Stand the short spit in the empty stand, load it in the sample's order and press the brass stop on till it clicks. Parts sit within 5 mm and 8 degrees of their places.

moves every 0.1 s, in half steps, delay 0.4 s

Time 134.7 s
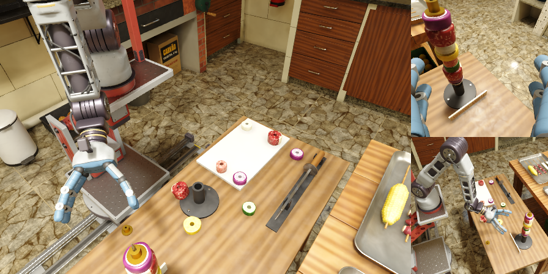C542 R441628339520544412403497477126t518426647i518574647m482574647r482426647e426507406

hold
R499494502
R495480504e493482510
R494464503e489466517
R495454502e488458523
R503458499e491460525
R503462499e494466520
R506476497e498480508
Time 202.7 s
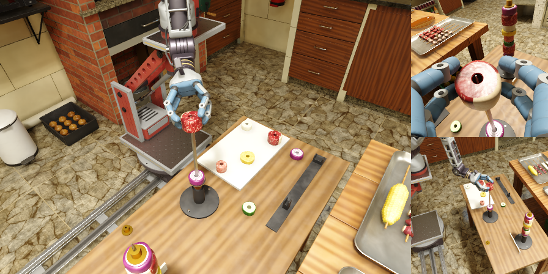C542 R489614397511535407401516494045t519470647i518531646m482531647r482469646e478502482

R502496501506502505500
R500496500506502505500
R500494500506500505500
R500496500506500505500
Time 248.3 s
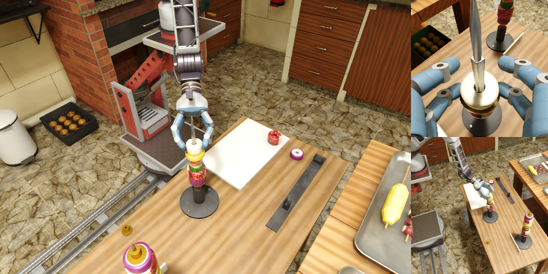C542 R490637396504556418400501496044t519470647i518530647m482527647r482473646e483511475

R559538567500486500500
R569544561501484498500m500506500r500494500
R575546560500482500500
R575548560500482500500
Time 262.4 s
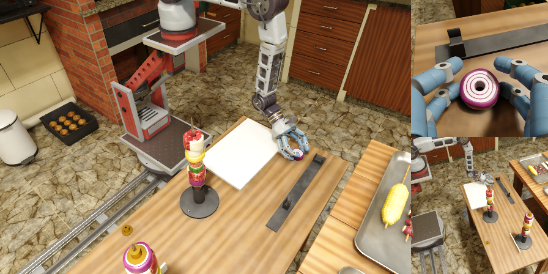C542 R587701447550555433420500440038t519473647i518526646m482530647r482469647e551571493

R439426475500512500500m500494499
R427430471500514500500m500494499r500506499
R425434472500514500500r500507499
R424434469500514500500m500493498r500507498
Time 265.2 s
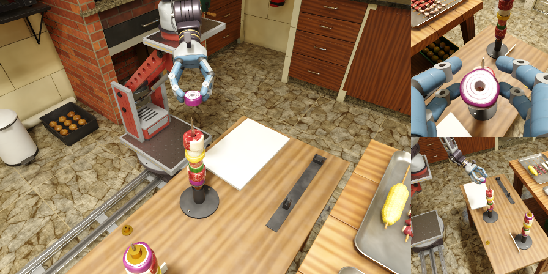C542 R490604411504555417400500495039t519472647i518527646m482529647r482471647e480484503

hold
R501500489r500514497
R502498467
R503500447
R503498434
R503510443m500486497
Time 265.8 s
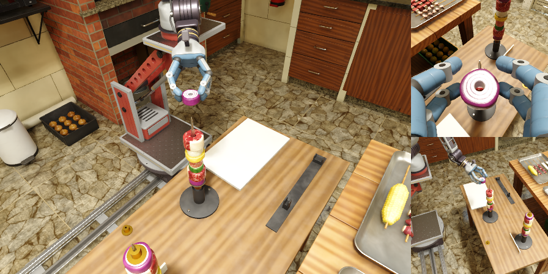C542 R489603410503555417400500496039t519472647i518527646m482529647r482471647e479484504

R502528467r500515497
R500544487r500515496
R500548496m500486496
R501546498
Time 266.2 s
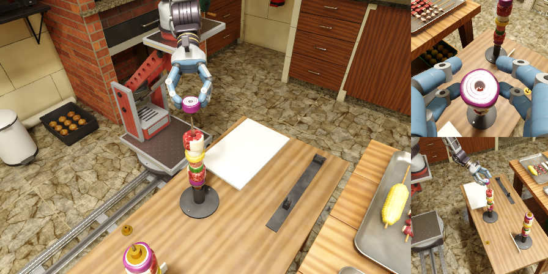C542 R490603400503555417400500496039t519472647i518527646m482529647r482471647e479487499

R502542501r500515496
R500530500
R500512500
Rr500516496
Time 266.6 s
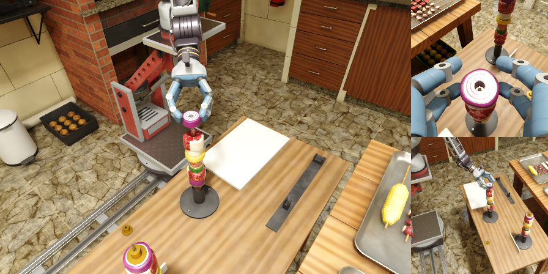C542 R490612395503555417400500496039t519472647i518527646m482529647r482471647e480493491

Rm500485497
hold
R500504500m500485496
R500514500m500485496
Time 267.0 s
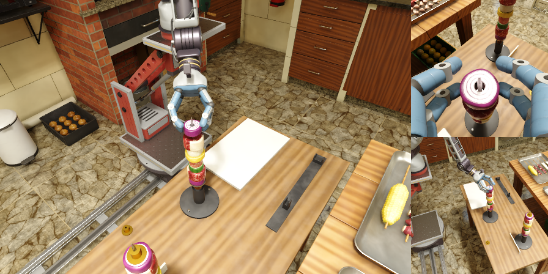C542 R490618395503555417400500496039t519472647i518527646m482529647r482471647e481497487

R500520500
R500520500r500517495
R500514500
R500508500
Rm500484496
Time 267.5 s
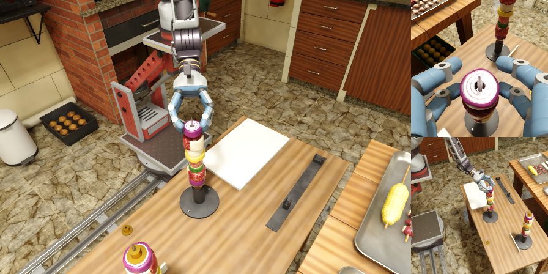C542 R490619395503555417400500496039t519472647i518527646m482529647r482471647e481498486

hold
hold
R500498500t500497500i500504501m500487497r500514496
R499496502t500493500i500507500m500492497r500510497
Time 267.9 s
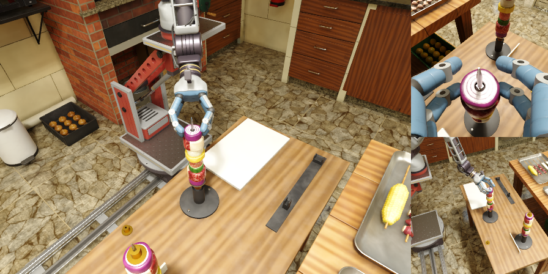C542 R490622395503555417400500496039t519472647i518527646m482529647r482471647e482500484

R500494513t500490499i500510500m500497497r500505497
R499494527t500492500i500509500m500499498r500502498
R495496547m500500499r500500498
R488502566m500501500r500498499
R469510572496502500500m500505501r500494501
R449522563493504501500m500508502r500491502
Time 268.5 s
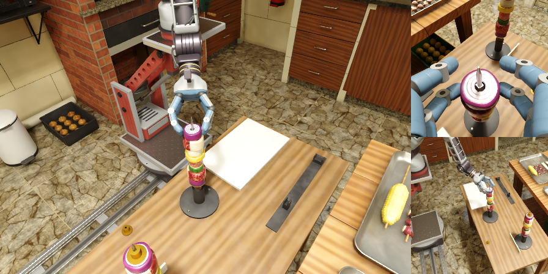C542 R490622396503555417400500496051t519466647i518533647m482530646r482471646e482499485

R430540547491506500500m500508501r500492502
R422552529488508501500
R428568499488508501500r500497500
R440578473490508502500
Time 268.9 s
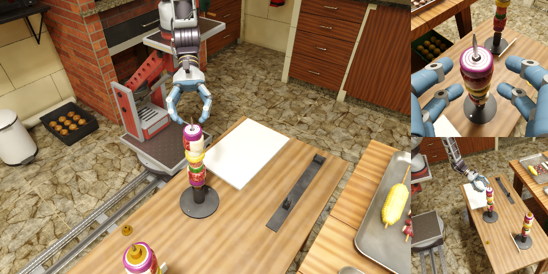C542 R487622409503554416400500497061t519461647i518539647m482531645r482470645e481497487

R449584455491506500500r500499500
R455580447491504500500
R457578444493504501500
R456576443495504502500
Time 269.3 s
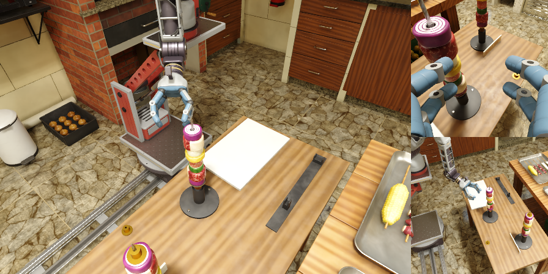C542 R471632415498548412400500502062t519461647i518539647m482539646r482462647e472508476

R451574443496504500500
R448572443496504500500
R447570443496504500500
R445570442496504500500
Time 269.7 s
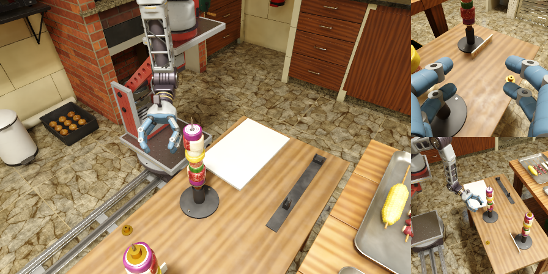C542 R461650405495542409400500506062t519461647i518539647m482539646r482461647e464529464

R445570442496502500500
R447568443496502500500
R447566445496502500500
R453560448497502501500
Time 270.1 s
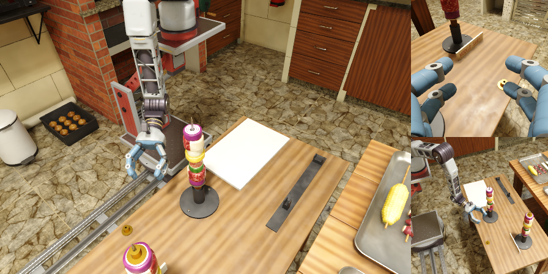C542 R451664394493539408400500508062t519461647i518539647m482539646r482461647e455547458

R462546460497502501500
R475530474
R486516488500502500500
hold
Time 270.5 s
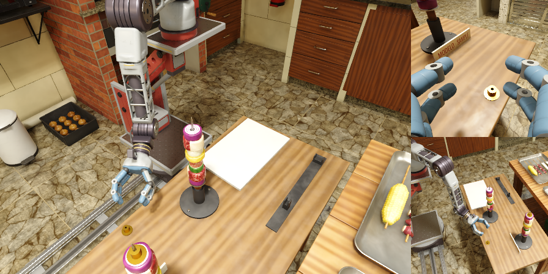C542 R437681379491535407401500510062t519461647i518539647m482539646r482461647e447566457

hold
hold
hold
R500514496t500504500i500496500m500497500r500503500
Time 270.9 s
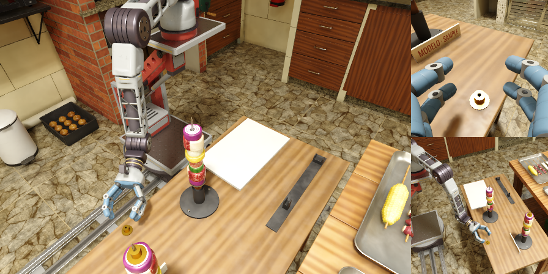C542 R431689373489534407401500511062t519461647i518539647m482539646r482461647e444576457

R500530491t500507500i500493500m500493500r500507500
R501538489t500510500i500490500m500490500r500510500
R501540489t500511500i500489500m500488500r500512500
R501536489t500506500i500489500m500488500r500512500
R502526492t500506500i500494500m500495500r500505500
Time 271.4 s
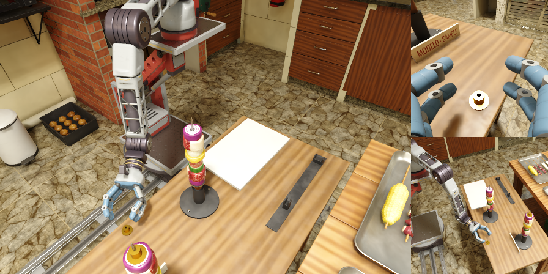C542 R431690373489534407401500512061t519462647i518539647m482539646r482461647e444577457

R502512496t500504500i500495500m500495500r500505500
R500504500t500506499i500495499m500496499r500505499
Rt500502500i500498500m500499500r500501500
Rm500499500r500501500
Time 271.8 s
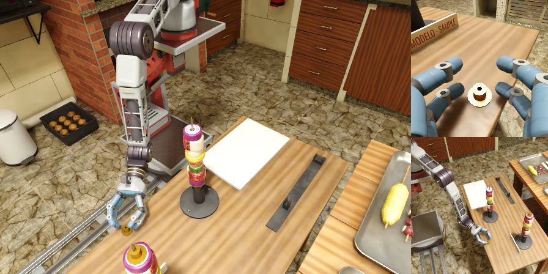C542 R431698370489534407401500512037t519474647i518527647m482526647r482473647e445586458

Rt500501500i500499500r500501500
R500502500t500505500i500495500m500496500r500504500
R500504500t500506500r500505500
R500504500t500505500i500495500m500496500
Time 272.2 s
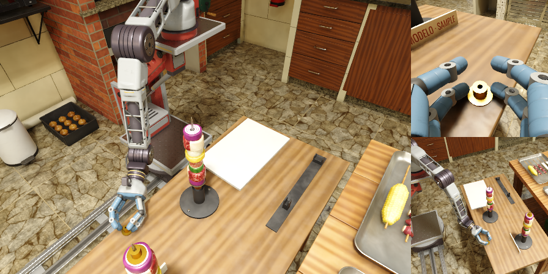C542 R431700370489534407401500512027t519478647i518522647m482522646r482478646e445588458

Rt500504500i500495500m500496500r500504500
Rm500496500r500505500
Rm500496500r500504500
Rt500503499i500497499m500496499r500504499
Rt500506498i500492497m500491497r500508497
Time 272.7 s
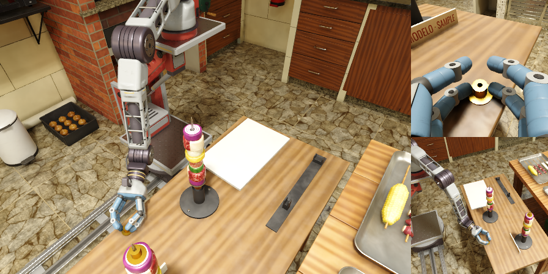C542 R431700370489534407401500512016t519485647i518516647m482518646r482483646e445589458

Rt499500500i500499500m500496499r500503499
Rt500498501i500502501m500495500r500504500
Rt500497501m500495500
Rm500494499r500505499
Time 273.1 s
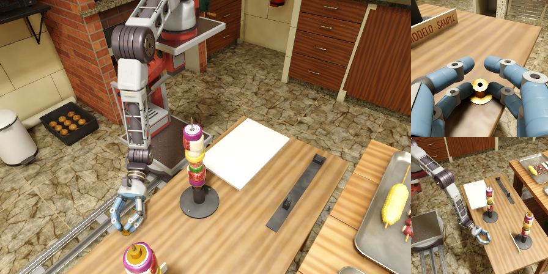C542 R431700370489534407401500512009t519488646i518513646m482517647r482484647e445589458

Rm500493498r500506498
R500494500m500493498
R500472500m500492498r500507498
R504448502r500508497
R509428509m500491497
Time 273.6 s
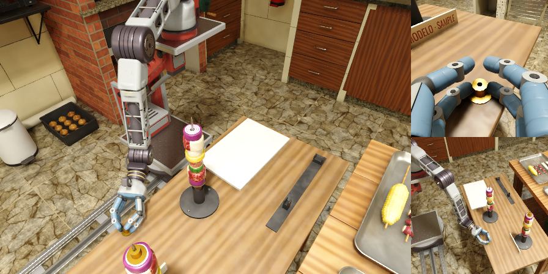C542 R431700370489534407401500512010t518487647i518513647m482516648r482484648e445589458

R518418516500498500500r500509497
R533414528500496500500m500490496
R543418538500496500500r500510496
R547418543500496500500m500490496
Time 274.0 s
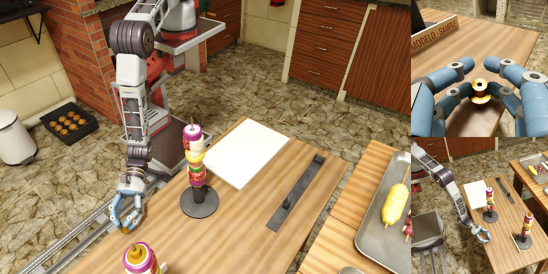C542 R431694370489534407401500512010t518487647i518513647m482516648r482484648e445583457

R548420546500496500500m500489496r500511496
R550420547500496500500
R550422547500496500500m500489495r500512495
R550420547498494499500m500488495
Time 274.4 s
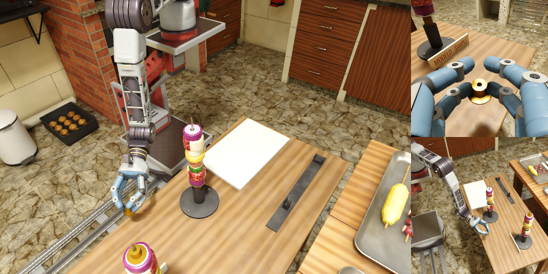C542 R438676376491534407400500510010t518487647i518513647m482515648r482484648e448563457

R550422547r500513495
R550420547500496500500
R551420545500494500500m500487495r500514495
R551420545
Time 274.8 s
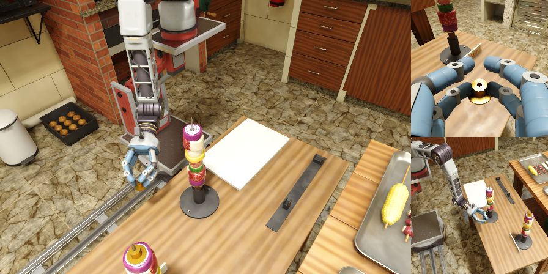C542 R449659386494535406400500507010t518487647i518513647m482515647r482484647e455543459

R552422543500496500500r500515494
R554420540500494500500m500486495
R556418536r500516494
R560418527500496500500
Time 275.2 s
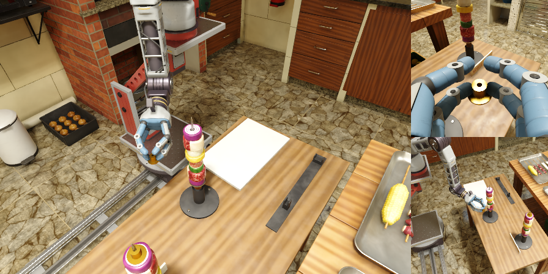C542 R460641396497534406400500503010t518487647i518513647m482515647r482484647e463525466

R562420519500496500500m500485494r500517493
R562424510500496500500
R559432504500496500500m500484494r500518493
R544448498
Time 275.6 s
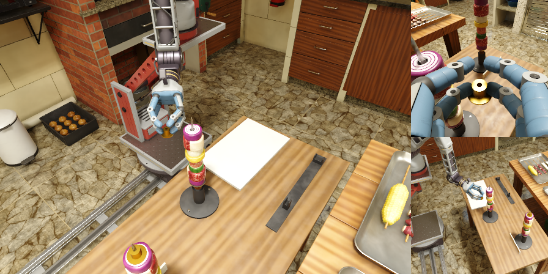C542 R472624405500534406400500500010t518487647i518513647m482515647r482484647e472508476

R529468497m500484494
R513484498m500483494r500519493
Rr500519492
hold
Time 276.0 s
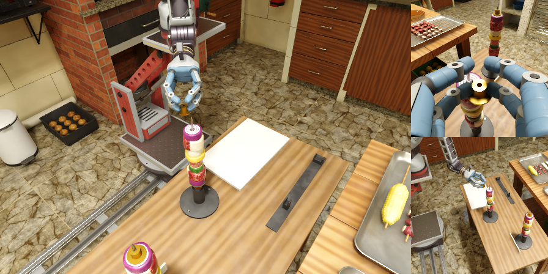C542 R486607408503534406400500497010t518487647i518513647m482515647r482485647e480494490

Rm500482493r500520492
R501500494r500520491
R501502476
R503504461
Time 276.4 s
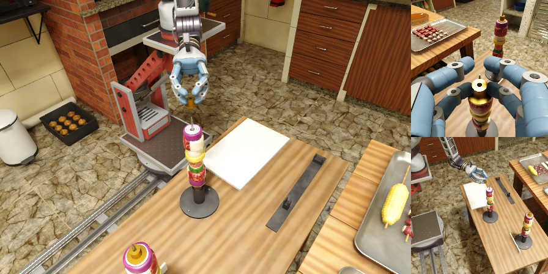C542 R489603407503534406400500497010t518487647i518513647m482515647r482485647e482491494

R502506454m500481493r500521491
R503510456m500481492r500521490
R501520473
R499530493m500480492r500522490
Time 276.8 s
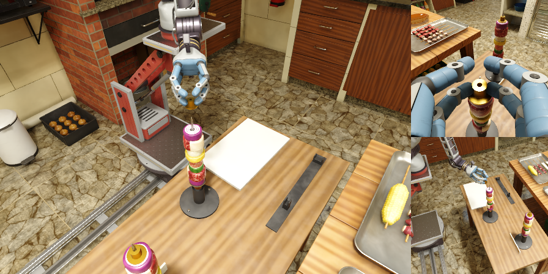C542 R489603406503534406400500497010t518487647i518513647m482515647r482485647e482492493

R500532500
R500536500r500522490
R500534500m500479491r500522489
R500528500r500523489
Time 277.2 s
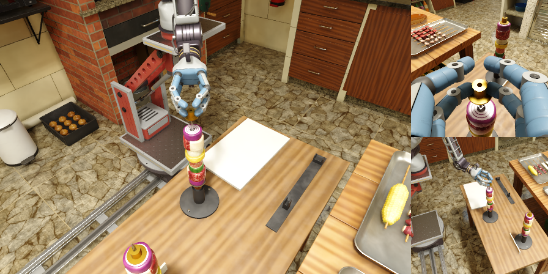C542 R490606396503534406400500497010t518487647i518513647m482515647r482485647e482496489

R500514500
hold
Rm500478491
Rm500478490r500524488
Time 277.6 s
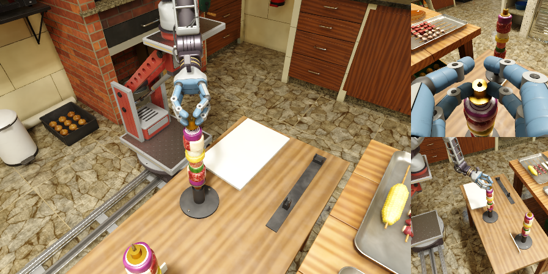C542 R490613396503534406400500497010t518487647i518513647m482515647r482485647e483501483

R500502500
R500510500m500477490
R500514500
hold
Rr500525488
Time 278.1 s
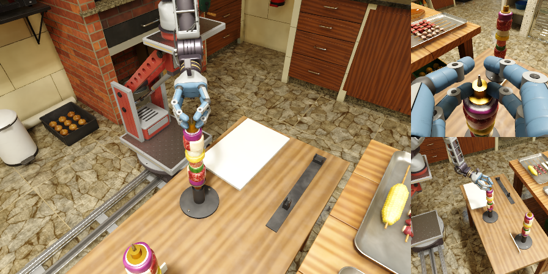C542 R490615396503534406400500497010t518487647i518513647m482515647r482485647e483503482

Rm500476489
R499506502
R499500502r500525487
R500494500r500526487
hold
R500496500m500475488
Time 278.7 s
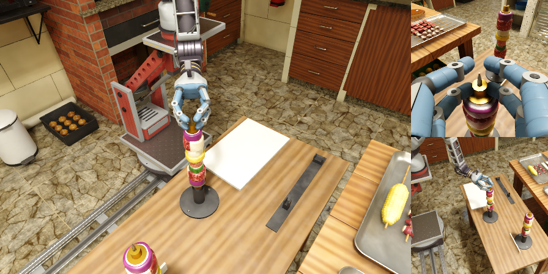C542 R490616396503534406400500497010t518487647i518513647m482515647r482485647e483504481

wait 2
R500494500t500497500i500502500m500477489r500524487
R500492500t500494500i500506500m500481489r500520488
Rt500491500i500509500m500485490r500516489
R500494500t500489500i500511500m500491492r500511490
R500486504t500489500i500512500m500497494r500506492
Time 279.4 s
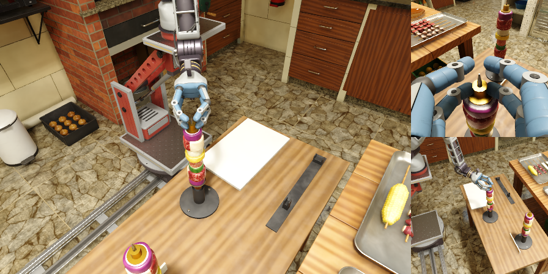C542 R490615396503534406400500497010t518487647i518513647m482515647r482485647e483503482

R499474511502500501500t500489500i500512500m500503497r500500495
R497468535509500500500t500489500i500512500m500509499r500492499
R498472560515500501500t500491500i500510500m500518504r500481505
R497472575518500500500m500519505r500479506
